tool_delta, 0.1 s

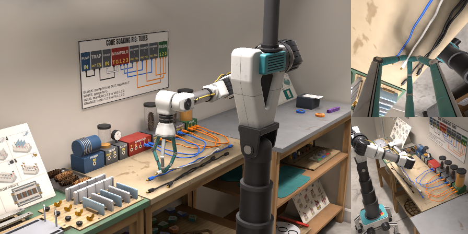R -50 743 1880, -5 100 -6, 78 0 -62, 3, tips 0 -14 199, 1 1 200, -7 4 198. Base. Camera 1634, 0 26 96, 100 0 0

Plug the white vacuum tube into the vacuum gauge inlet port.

R515455471502497526539t500528489i467482480m529483485 B500500500
